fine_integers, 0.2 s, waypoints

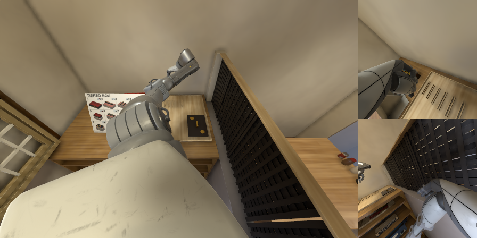R 137 -169 124, 0 86 -52, 99 8 14, 104, tips 9 -10 133, 25 112 135, 6 113 135, -11 113 131. L 419 856 261, 0 0 -100, 61 -79 0, 0, tips 27 -83 102, 25 -115 134, 5 -37 104, -11 -43 71. Base. Head 64 48. Camera 83 64 764, 29 60 -74, 90 -43 0
13672,-16906,12441,-14848,-17491,-9911,10370,875,-1001,13306,2485,11227,13491,648,11270,13534,-1136,11311,13134,41924,85597,26069,-29712,-10092,-6,0,2687,-8314,10180,2486,-11457,13409,475,-3738,10366,-1058,-4335,7103,0,0,0,11215,8442

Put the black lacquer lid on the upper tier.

13725,-16616,12482,-14873,-17508,-9866,10370,877,-993,13308,2491,11221,13493,655,11266,13535,-1140,11305,13136,41951,85932,25789,-29738,-10099,7,50,2679,-8317,10169,2497,-11623,13417,475,-3740,10374,-1059,-4335,7096,-765,-1027,-287,11212,8438
